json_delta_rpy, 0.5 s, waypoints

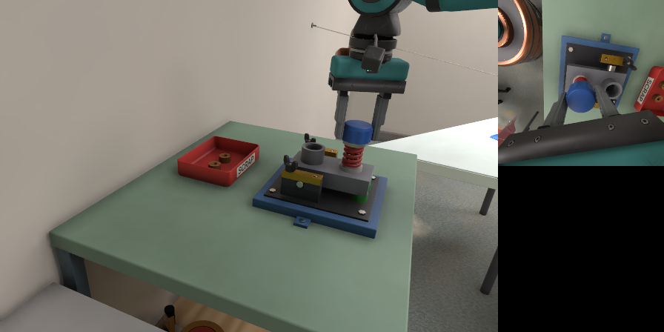R 688 41 986, 0 0 -100, 80 60 0, 49. Camera 467 611 1190, 56 -71 -43, -77 -63 4

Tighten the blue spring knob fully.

{"arm": {"position": {"x": 0.5, "y": 0.8, "z": -0.2}, "rotation": {"roll": 0.0, "pitch": 0.0, "yaw": -40.9}, "grip": 0.33}}
